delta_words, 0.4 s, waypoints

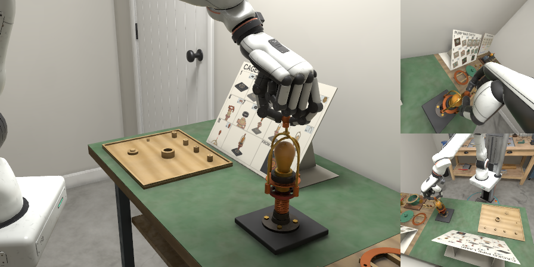R 172 303 863, 0 100 0, 82 0 -57, 5, tips 25 48 154, 26 84 157, 9 64 89, -15 61 79, -31 60 72. Camera 554, 0 35 94, 100 1 0

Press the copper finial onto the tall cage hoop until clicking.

R up 2 tipaway 0 close 5t501506498i501493497m500500500r500501499l501500500
